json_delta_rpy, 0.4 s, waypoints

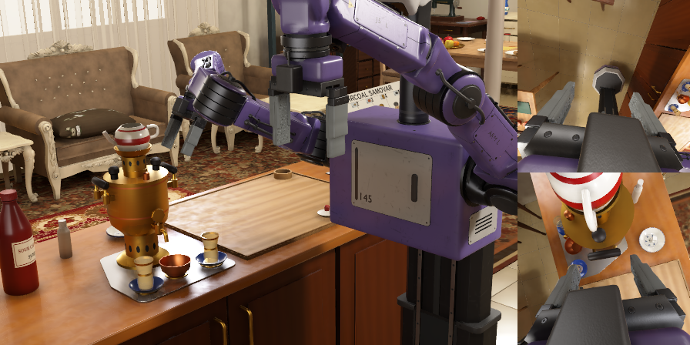R 228 -574 1205, 50 -7 -87, -14 -99 0, 86. L 560 170 1409, 0 0 -100, 0 -100 0, 94. Base. Camera 1324 869 1684, -66 -69 -29, -72 70 -3

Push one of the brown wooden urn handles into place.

{"right": {"position": {"x": 30.8, "y": -5.2, "z": -52.7}, "rotation": {"roll": 0.0, "pitch": 0.1, "yaw": 0.0}}, "left": {"position": {"x": 0.6, "y": 0.1, "z": -0.3}}}
